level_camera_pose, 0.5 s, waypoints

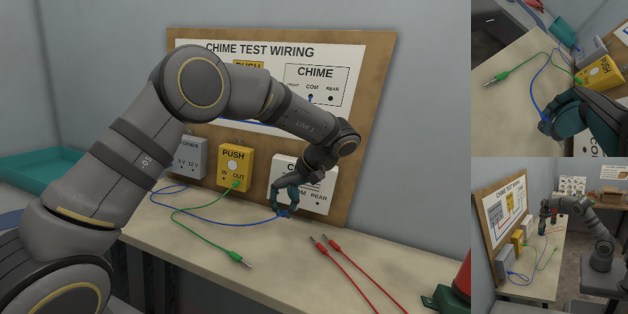R 142 301 490, 10 99 -11, -76 15 64, 9, tips 13 30 103, 17 51 104, 4 51 105. Base. Camera 1243, 3 33 94, 100 -9 0
R535575372510599489424515564009t500500500i500500500m500500500 B500500500

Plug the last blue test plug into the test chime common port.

R540575374518598493406520529000t500505499i500497499m499497498 B500499500
